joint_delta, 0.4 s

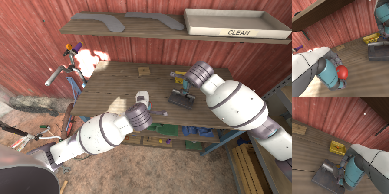R joints 69 33 -58 113 23 -93 67, 704 -65 900, 0 1 -100, 99 -15 0, 3, tips 24 40 133, 27 71 136, 8 55 85. L joints 32 33 -42 134 -16 -94 75, 560 132 858, 29 -5 -95, -86 -45 -24, 50, tips 21 -22 153, 33 -92 154, 9 -93 154. Torso joints 483. Base. Camera 186 22 1439, 59 18 -79, 29 -96 0

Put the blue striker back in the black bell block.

R500500500500500500500506t500496500i499508500m500500503 L500500500500500500500485t502474495i499513497m500512497 B500500500
